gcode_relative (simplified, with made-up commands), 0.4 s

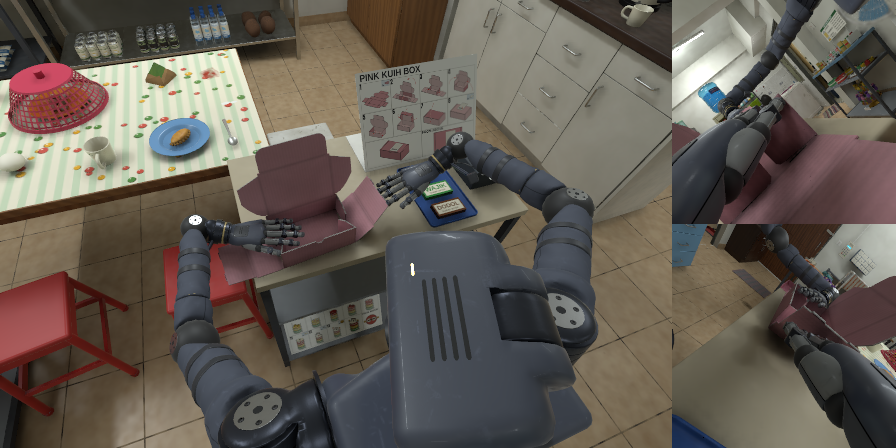R 546 -266 816, -2 26 -97, -7 96 26, 28, tips 55 104 74, 26 141 100, 4 153 103, -17 145 97, -40 123 85. L 533 126 773, -19 -60 -78, 32 71 -62, 27, tips 56 -104 74, 27 -140 101, 4 -154 102, -18 -145 98, -40 -125 83. Base. Camera 2 169 1596, 56 -22 -80, -34 -94 3

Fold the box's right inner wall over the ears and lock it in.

T1 G91 G1 X-2.7 Y35.7 Z24.1 A0.0 B0.0 C0.0 S29.3
T1 M100 (middle) 0.5 -1.2 -1.4
T2 G91 G1 X0.0 Y0.0 Z0.0 A0.0 B0.0 C0.0 S25.4
T2 M100 (index) 0.0 -0.6 -1.2
